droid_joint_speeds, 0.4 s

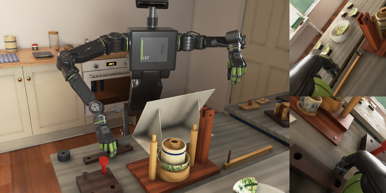R joints 72 58 -115 95 -149 21 -121, 480 -285 777, 1 0 -100, 93 36 1, 33, tips 15 23 124, 24 71 125, 6 71 125, -9 40 63, -21 39 57. L joints 93 87 -77 126 79 -71 34, 410 335 1099, 0 0 -100, -99 14 0, 54, tips 15 -12 124, 24 -81 126, 6 -82 125, -10 -40 66, -22 -39 60. Torso joints 465. Base. Camera 1516 -327 1483, -91 18 -37, 18 98 3

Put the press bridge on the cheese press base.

[0.18, 0.01, -0.06, 0.11, 0.17, 0.10, -0.08, 0.82, 0.000, 0.000, 0.000, 0.000, -0.007, -0.001, 0.002, -0.003, -0.001, 0.000, 0.000, -0.011, 0.001, 0.000, -0.007, 0.00, 0.00, 0.00, 0.00, 0.00, 0.00, 0.00, 0.43, 0.000, 0.000, 0.000, 0.000, 0.000, 0.000, 0.000, 0.000, 0.000, 0.000, 0.000, 0.000, 0.000, 0.000, 0.000, 0.000, 0.000, 0.000, 0.000]
